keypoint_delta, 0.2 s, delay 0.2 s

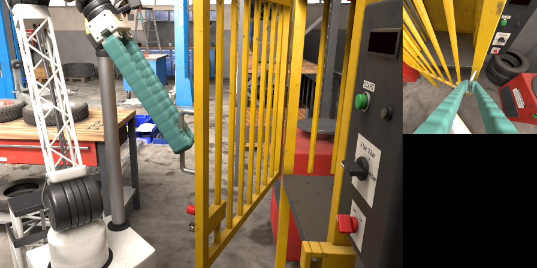R -45 229 717, 53 84 -10, -18 -1 -98, 11. Camera 1304, 0 29 96, 100 0 0

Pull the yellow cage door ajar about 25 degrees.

R481499516502502515496502485
